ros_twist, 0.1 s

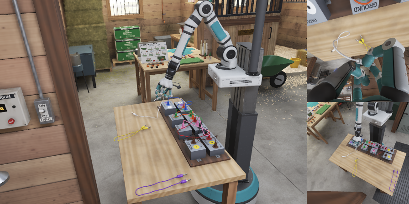R 550 90 217, 41 9 -91, 72 57 39, 28, tips 0 28 99, 26 -8 109, 13 14 148, -14 14 148, -26 -8 108. Base. Camera 598 1619 891, 0 -91 -42, -100 2 -5

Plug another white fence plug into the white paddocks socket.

twist: {linear: {x: -0.041, y: -0.077, z: 0.019}, angular: {x: -0.12, y: 0.21, z: -0.67}}
gripper: {position: 0.013}
thumb: {thumb_x: 0.000, thumb_y: 0.000, thumb_z: 0.000}
index: {index_x: 0.000, index_y: 0.000, index_z: 0.000}
middle: {middle_x: 0.000, middle_y: 0.000, middle_z: 0.000}
ring: {ring_x: 0.000, ring_y: 0.000, ring_z: 0.000}
little: {little_x: 0.000, little_y: 0.000, little_z: 0.000}
cmd_vel: {linear: {x: 0.000, y: 0.000}, angular: {z: 0.00}}
